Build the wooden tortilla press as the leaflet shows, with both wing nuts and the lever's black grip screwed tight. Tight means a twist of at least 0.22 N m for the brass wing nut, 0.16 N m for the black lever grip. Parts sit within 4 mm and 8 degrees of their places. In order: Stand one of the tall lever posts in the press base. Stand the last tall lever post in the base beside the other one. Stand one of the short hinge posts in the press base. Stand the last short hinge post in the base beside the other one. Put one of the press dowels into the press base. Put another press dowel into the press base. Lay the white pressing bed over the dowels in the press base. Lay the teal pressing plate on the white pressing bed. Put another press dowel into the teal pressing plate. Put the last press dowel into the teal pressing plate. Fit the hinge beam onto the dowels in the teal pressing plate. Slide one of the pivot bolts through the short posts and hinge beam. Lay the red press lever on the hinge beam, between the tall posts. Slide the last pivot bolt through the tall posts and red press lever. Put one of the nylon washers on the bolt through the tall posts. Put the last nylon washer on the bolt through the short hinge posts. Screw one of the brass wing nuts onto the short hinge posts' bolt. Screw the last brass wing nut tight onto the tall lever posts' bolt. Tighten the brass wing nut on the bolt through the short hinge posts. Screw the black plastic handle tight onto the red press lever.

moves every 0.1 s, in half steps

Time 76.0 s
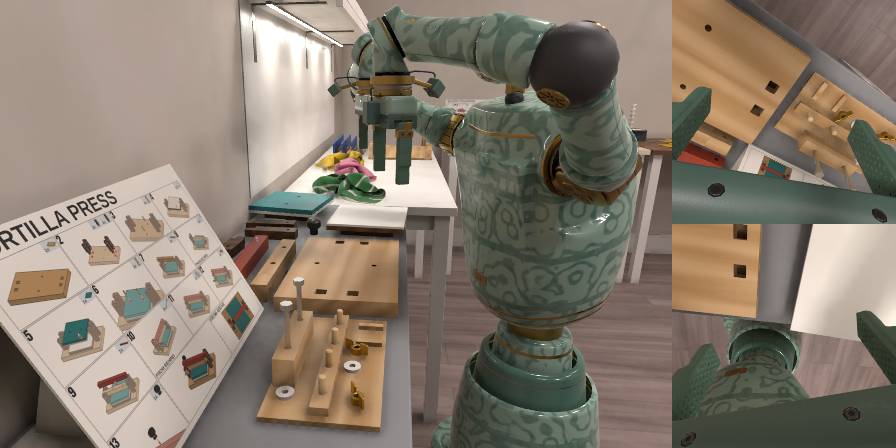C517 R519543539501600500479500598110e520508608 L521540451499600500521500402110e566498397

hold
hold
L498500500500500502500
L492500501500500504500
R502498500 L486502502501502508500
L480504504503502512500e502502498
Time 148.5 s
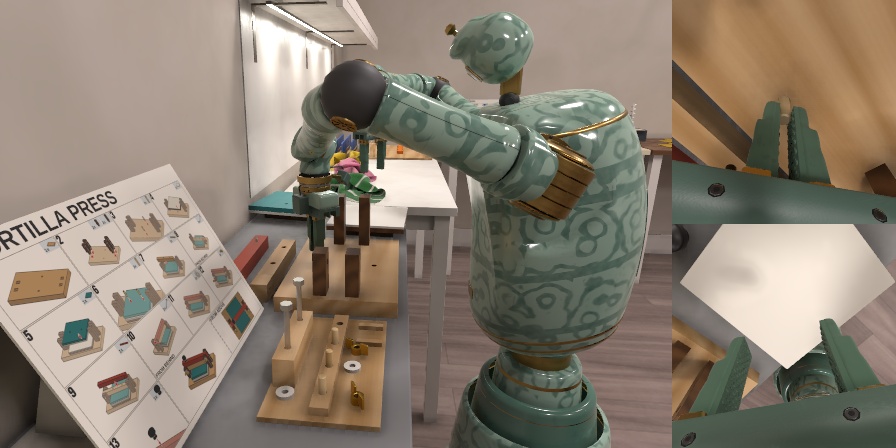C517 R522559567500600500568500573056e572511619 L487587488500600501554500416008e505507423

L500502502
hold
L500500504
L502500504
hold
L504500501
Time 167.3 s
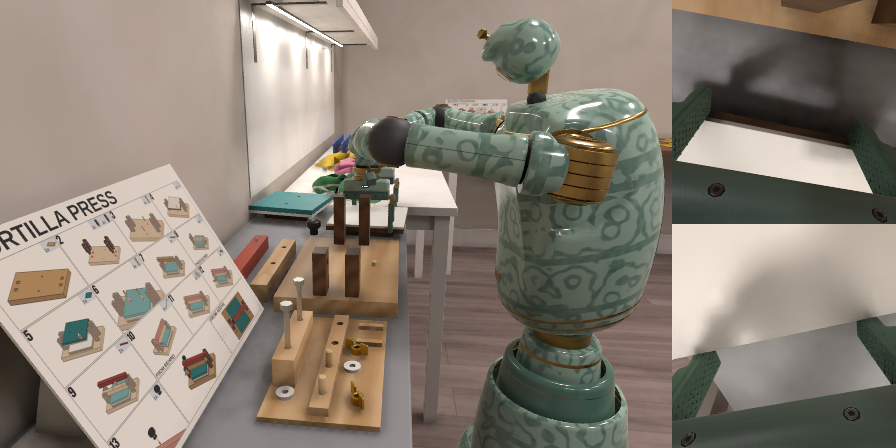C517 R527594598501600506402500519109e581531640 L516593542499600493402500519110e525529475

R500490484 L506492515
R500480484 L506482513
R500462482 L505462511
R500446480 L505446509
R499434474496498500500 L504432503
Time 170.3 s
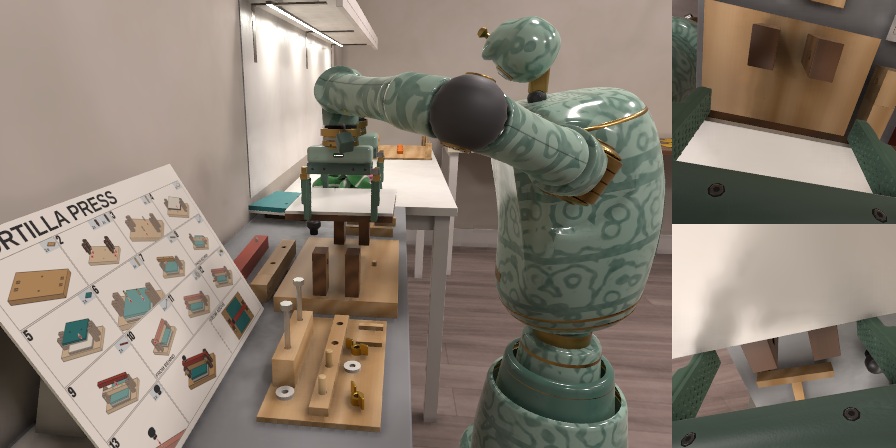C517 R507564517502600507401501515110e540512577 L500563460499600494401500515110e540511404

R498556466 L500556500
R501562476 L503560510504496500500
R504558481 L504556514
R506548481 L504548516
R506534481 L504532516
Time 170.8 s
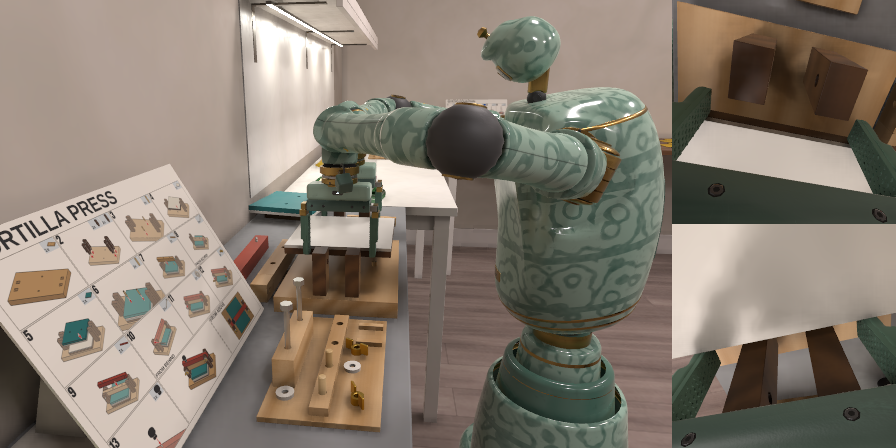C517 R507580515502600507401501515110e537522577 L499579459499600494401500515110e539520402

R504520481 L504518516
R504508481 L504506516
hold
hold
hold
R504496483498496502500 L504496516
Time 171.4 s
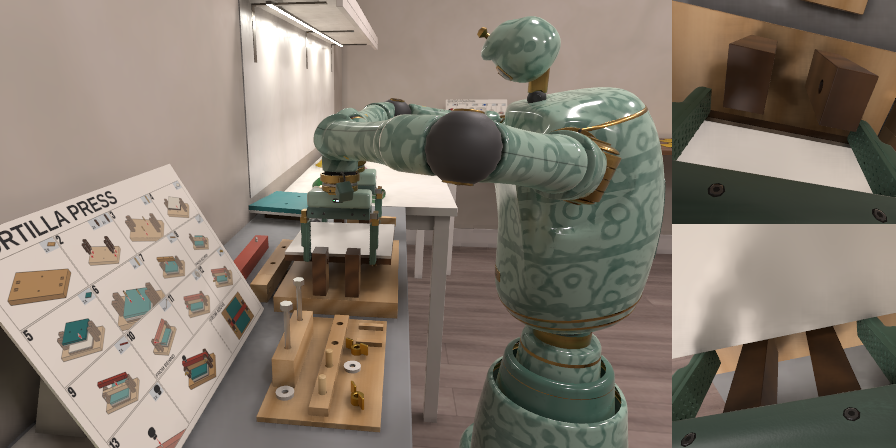C517 R507582515502600507401501515110e537524577 L499581459499600494401500515110e538521402

R504500483502496502500 L504500516
R506504481508494501500 L506504513
R506508481514494500500 L508508513504496500500
R505514479512494501500 L507514511
R506516481508496501500 L506516513
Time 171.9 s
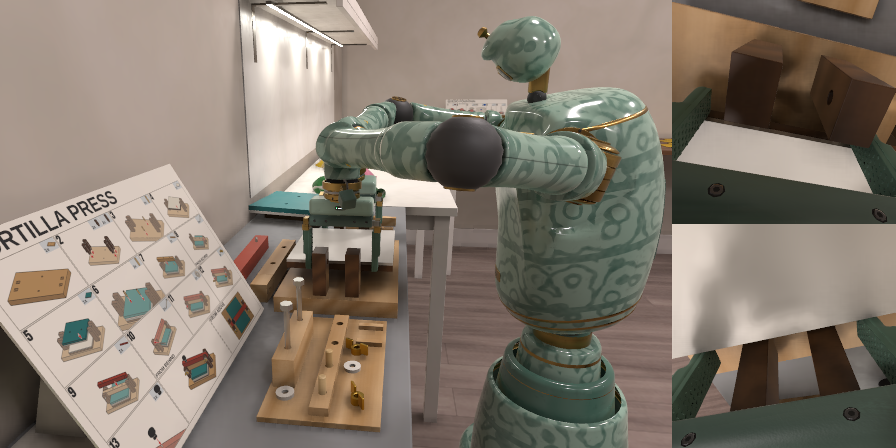C517 R507586515503598519401501513109e537523570 L500585458499600493401500513110e538523401

R506516481 L504516516
R504514481 L504514516
R504512481 L504510516
R504506481 L502506516
R504502481496496500500 L502502516
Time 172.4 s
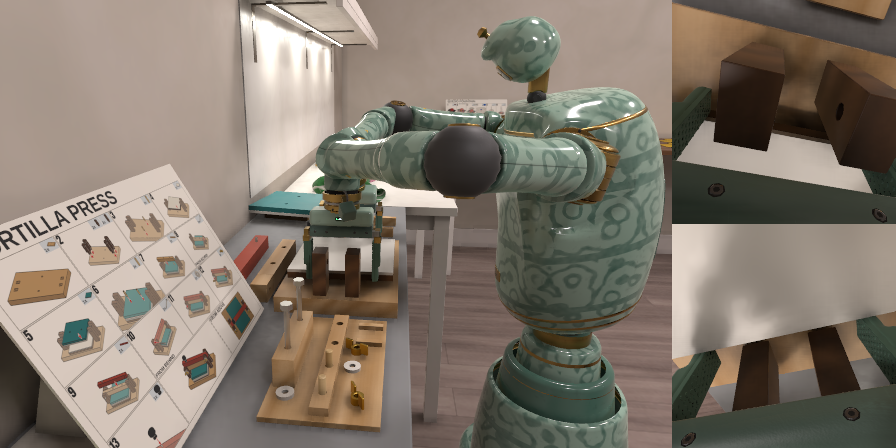C517 R507590515503598521401500513109e536526568 L501590458499600493401500513110e538526401

hold
hold
L502494516
hold
hold
R504496483 L502496516
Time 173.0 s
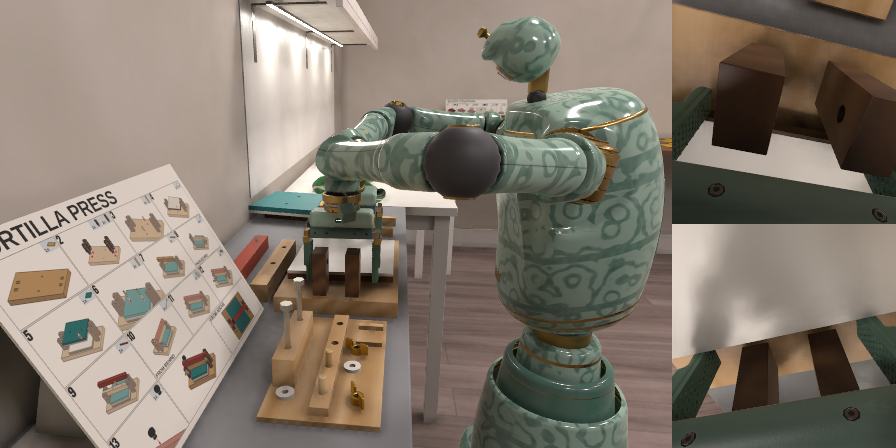C517 R507591515503598522401501513109e536526567 L501590458499600493401500513110e538526401

R506498483 L502498516
R506500483 L502500516
R504502481 L502500516
R504500481 L502500516
R504502483
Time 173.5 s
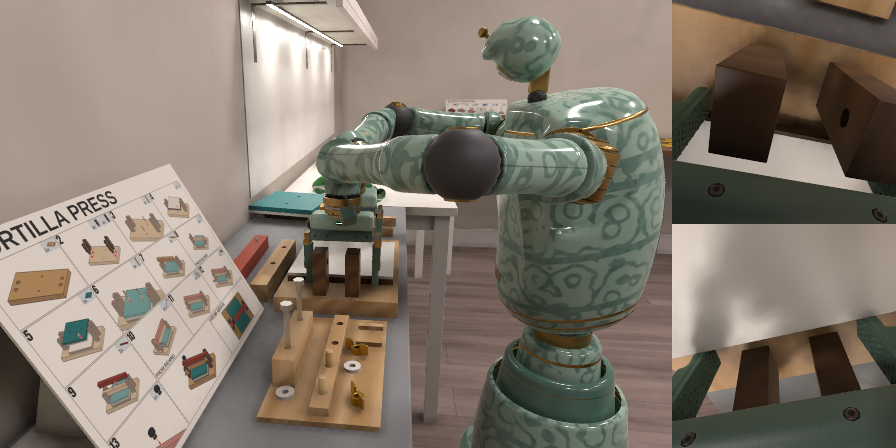C517 R507592515503598522401500513109e536527567 L501591458499600493401500513110e538527401

R504502487 L501498512
R505500491 L501496506
L501496506504498498500
R505500493
hold
hold
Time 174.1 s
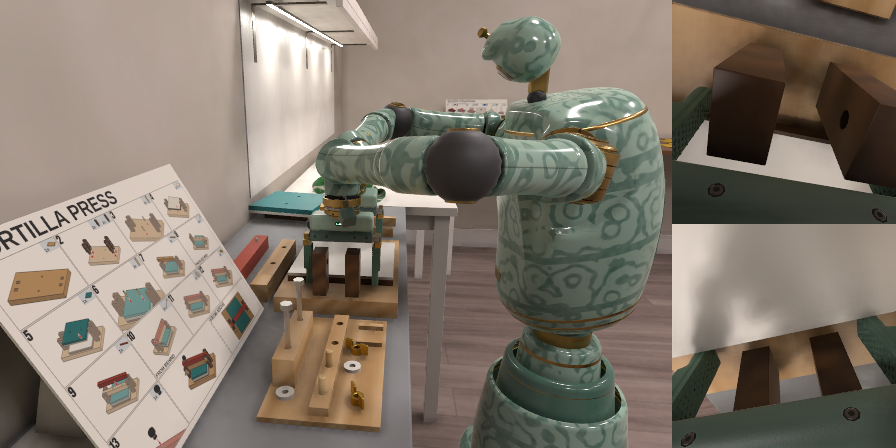C517 R507592515502598520401500513110e536527568 L501592458499600494401500513110e538527400

L500496504
R505498495 L500494502
R506494497 L500490498
R504486500 L499482494
R502470502498498500500 L501468492
R502456504 L501456494
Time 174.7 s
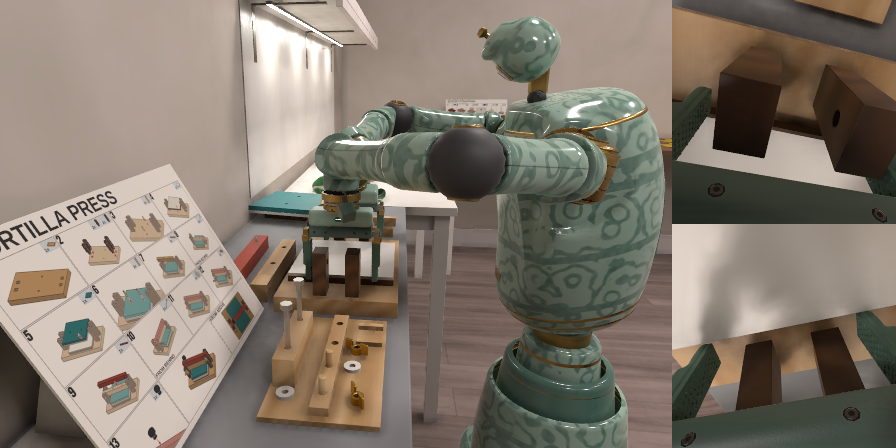C517 R508589515503598519401500512110e536525569 L500588457499600495401500512110e539526399

R502456502 L500456496
R502468502 L500468498
R500484500 L502484498
R500494500
hold
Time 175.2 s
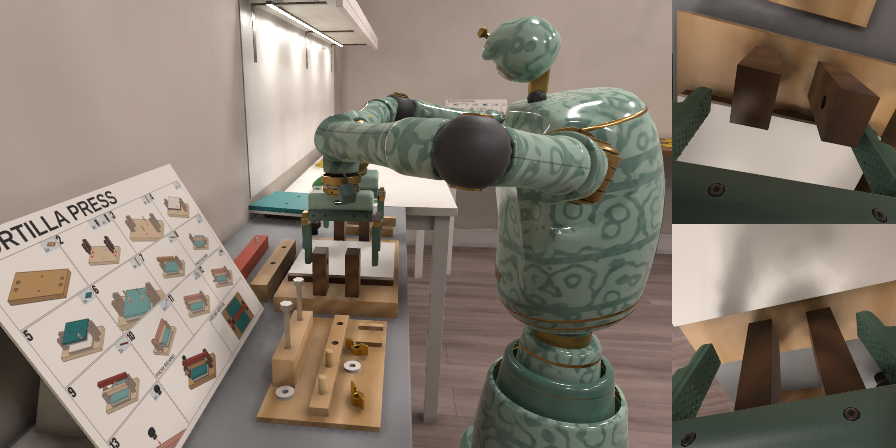C517 R508582515502598519401500511110e537521569 L500581456499600495401500512110e540523399

hold
R502478500 L500474500
R502454500 L500450500
R502424502 L502438500
R502410502 L502444502
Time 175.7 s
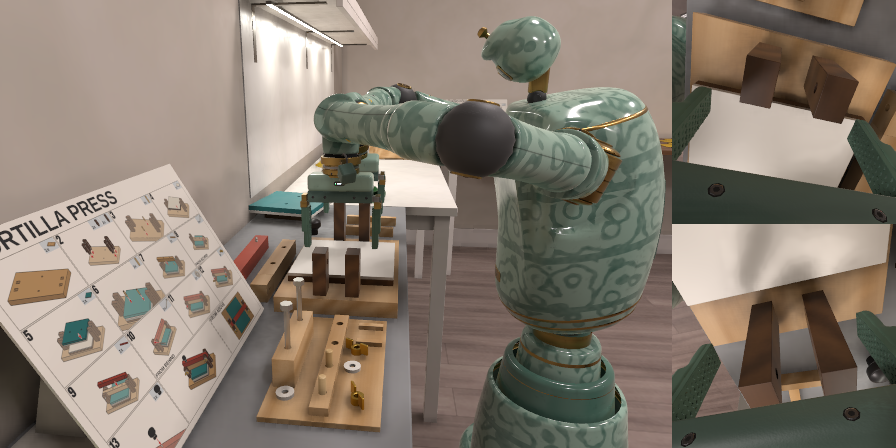C517 R508573515502598519401500512110e539515569 L500573456499600495401500512110e541519399

R502418500 L502464502
R502440500
R500468500
hold
hold
hold
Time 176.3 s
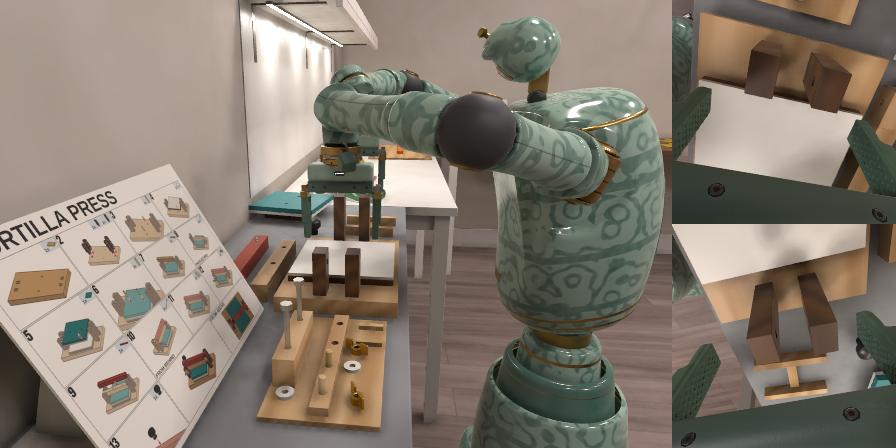C517 R508560515502598519401500512110e541507568 L500569456500600495401500512110e541517400

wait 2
B501499499
B504497497
B507495495
B510494493
B512492491
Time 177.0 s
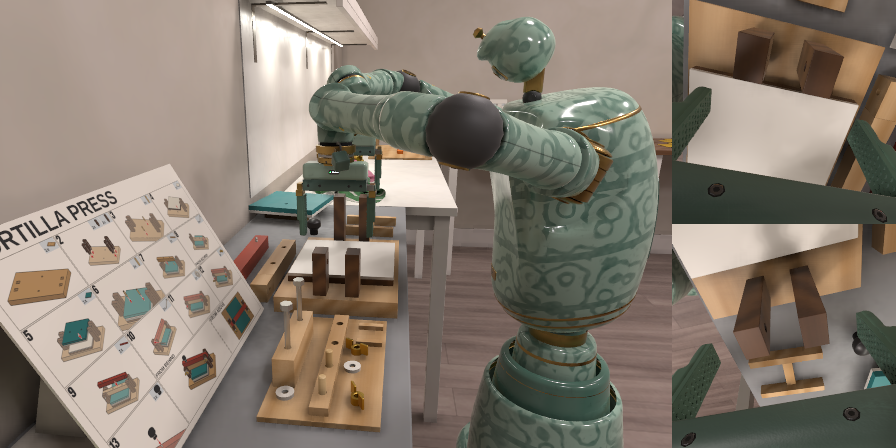C517 R505560519503598519401500513110e540507571 L497569460499600495401500514110e537517403

B515490490
B517489488
B519488486
B520486485
L500498500 B521485485
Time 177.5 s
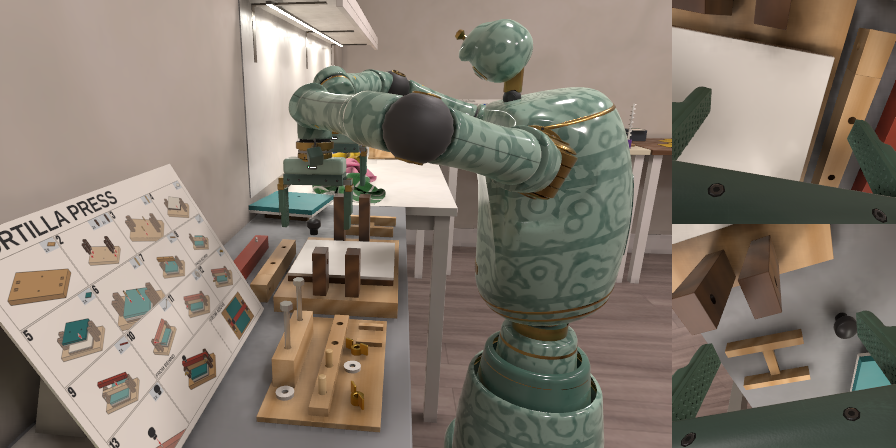C517 R499560530503598519401500517110e535507583 L488569472499600495402500518110e524517415

B522485485
B523485484
B523485484
B522486484
B521486485
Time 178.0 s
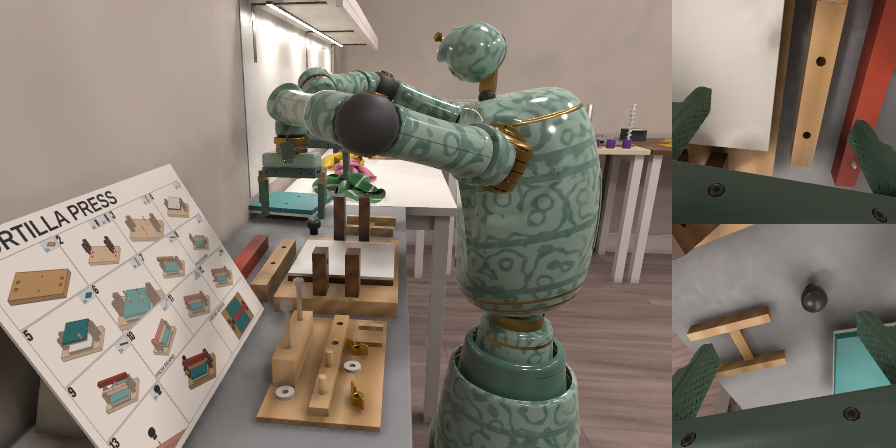C517 R489560549505598519403500523110e529507598 L474569492499600495403500524110e509517431

B520486485
B518488487
B516490488
B514491490
B512492492
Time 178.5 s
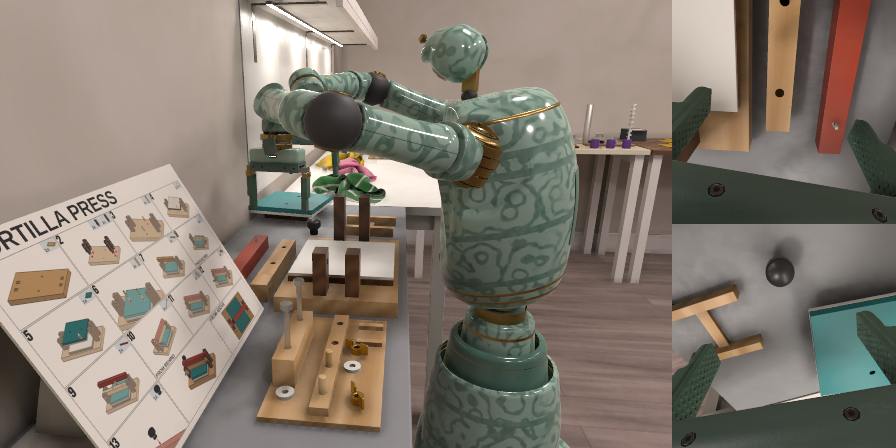C517 R483560563506598518404500528110e525507610 L466569506499600495404500528110e497517444

B509494493
B506496495
hold
hold
R502500502 L502500502
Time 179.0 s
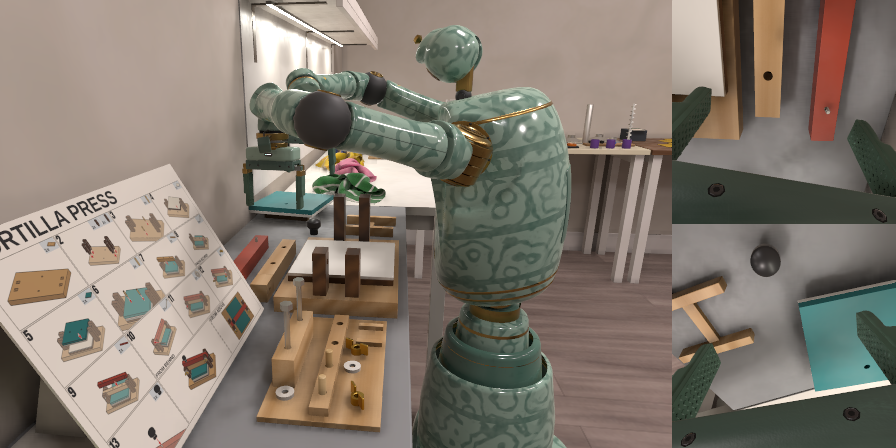C517 R481560567506598518404500529110e524507613 L463569511499600495405500530110e494517448

R498506520 L500502520
R495512545498500500500 L497508545
R491522576494500501500 L493514577
R490530600492500503500 L490518602
R488534616494502503500 L490522616
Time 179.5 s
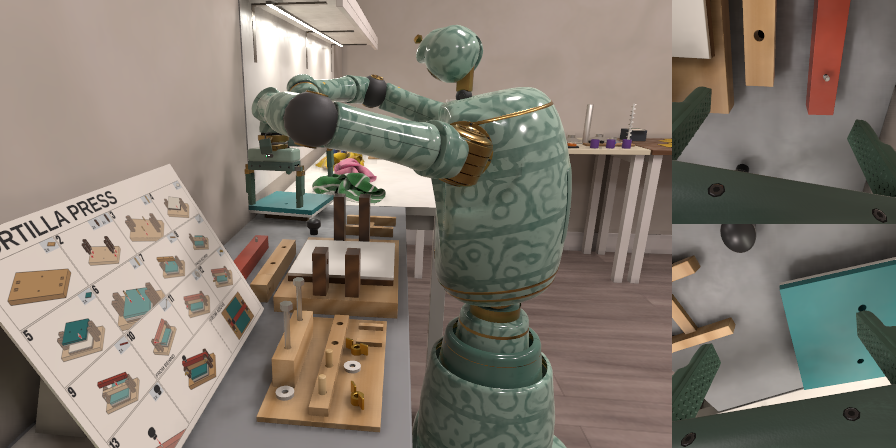C517 R480565582505599515404500529110e526510627 L462572525499600495405500530110e487517461

R488536618494502503500 L490522618
R488536616494500503500 L490522618
R488536616494500503500 L489522620
R486534617494500503500 L489522620
R488534616494500501500 L491524620
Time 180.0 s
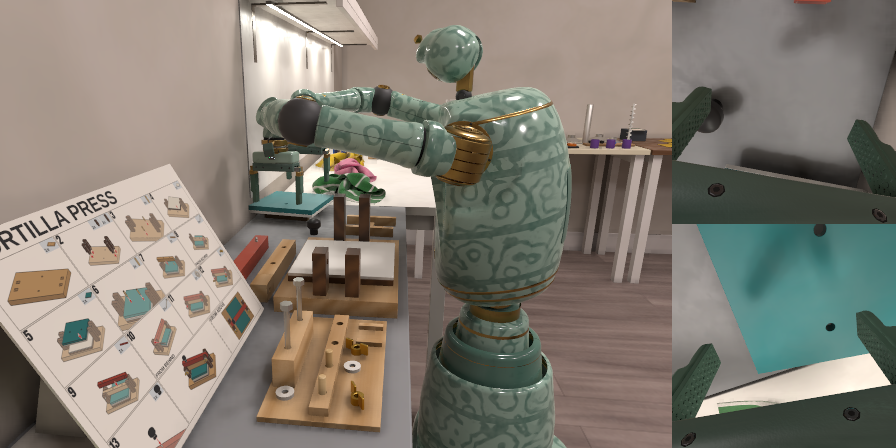C517 R476575613503600509404500530110e535517648 L458578557499600495405501530110e482521492

R488534612494502503500 L490522618
R489532608494502503500 L491520610
R491526588 L493516588504500501500
R495518557498500502500 L495510559
R497506525 L495504529
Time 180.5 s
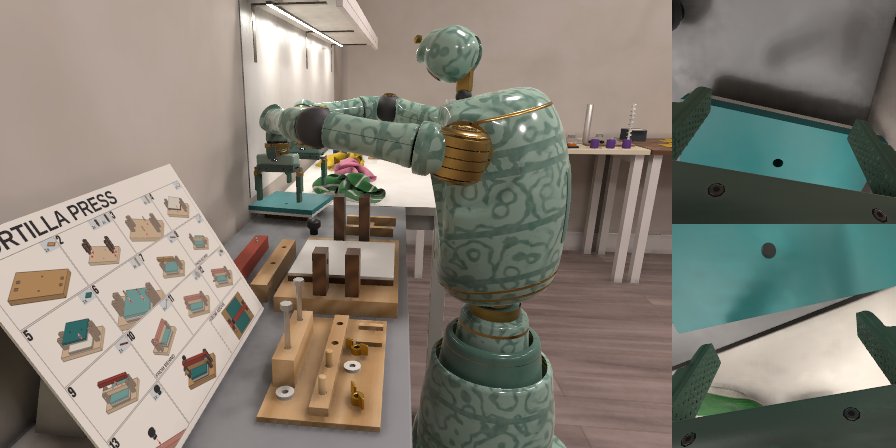C517 R474583638501600504405500530110e542523657 L456583582500600496405501530110e488526520

hold
R500498500
L500498500
hold
L500500500
